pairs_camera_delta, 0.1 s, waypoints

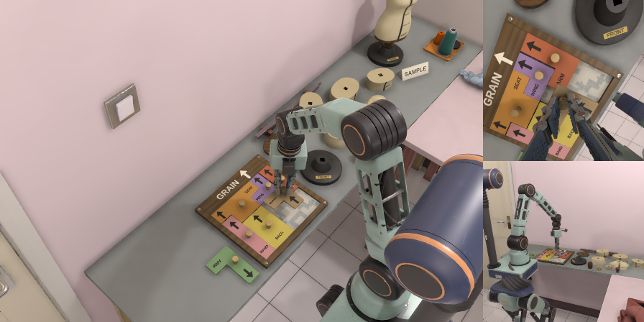R 123 78 1460, -2 63 78, 100 1 1, 16. Base. Camera 1284, 0 -62 -78

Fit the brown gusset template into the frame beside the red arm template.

position x=+40 y=-3 z=+25 rotation rx=-0.3 ry=+0.9 rz=+0.1 grip=-16 | base forward=+0 left=-1 turn_left=+0.0
